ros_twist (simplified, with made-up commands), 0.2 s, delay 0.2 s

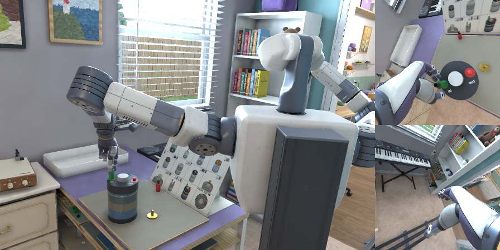R 606 -179 490, 0 0 -100, 100 0 0, 96, tips 15 -12 123, 21 106 124, 4 106 125, -13 107 122, -28 104 102. L 327 577 218, -26 -3 -96, -96 -11 26, 33, tips 15 -22 125, 24 -71 125, 6 -71 125, -10 -40 66, -22 -39 59. Camera -760 261 710, 97 2 -26, 4 -100 7

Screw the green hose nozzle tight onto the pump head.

right_twist: {linear: {x: 0.000, y: 0.000, z: 0.000}, angular: {x: 0.00, y: 0.00, z: 0.00}}
right_gripper: {position: 0.096}
right_thumb: {thumb_x: 0.000, thumb_y: 0.000, thumb_z: 0.000}
right_index: {index_x: 0.000, index_y: 0.000, index_z: 0.000}
right_middle: {middle_x: 0.000, middle_y: 0.000, middle_z: 0.000}
right_ring: {ring_x: 0.000, ring_y: 0.000, ring_z: 0.000}
right_little: {little_x: 0.000, little_y: 0.000, little_z: 0.000}
left_twist: {linear: {x: 0.000, y: 0.000, z: 0.000}, angular: {x: 0.01, y: 0.02, z: 1.67}}
left_gripper: {position: 0.033}
left_thumb: {thumb_x: 0.000, thumb_y: 0.000, thumb_z: 0.000}
left_index: {index_x: 0.000, index_y: 0.000, index_z: 0.000}
left_middle: {middle_x: 0.000, middle_y: 0.000, middle_z: 0.000}
left_ring: {ring_x: 0.000, ring_y: 0.000, ring_z: 0.000}
left_little: {little_x: 0.000, little_y: 0.000, little_z: 0.000}
